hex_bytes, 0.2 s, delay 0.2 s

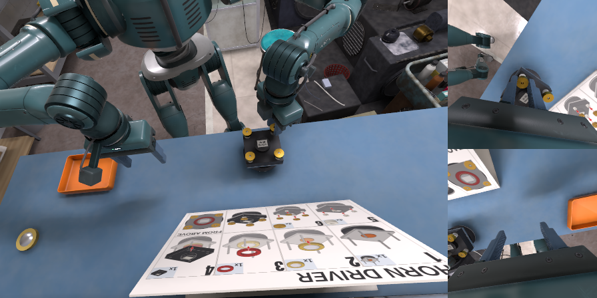R -236 423 197, -1 100 1, -100 -1 -8, 72. L 69 490 304, 0 100 0, 44 0 -90, 22. Base. Camera 587, -12 89 45, 99 13 0

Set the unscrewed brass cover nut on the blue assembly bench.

8008008008008008005878018007C1800800800DE8800800800
